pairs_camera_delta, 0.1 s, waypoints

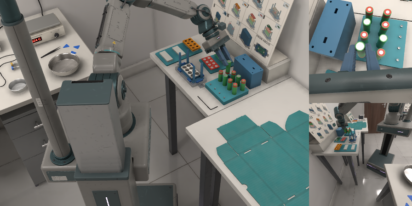R 304 -173 1574, 52 84 15, -71 53 -47, 17. Base. Camera 1899, -6 -71 -70

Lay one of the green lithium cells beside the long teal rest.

position x=-23 y=-22 z=+11 rotation rx=+7.6 ry=-7.1 rz=+4.1 grip=-16 | base forward=+0 left=+0 turn_left=+0.0
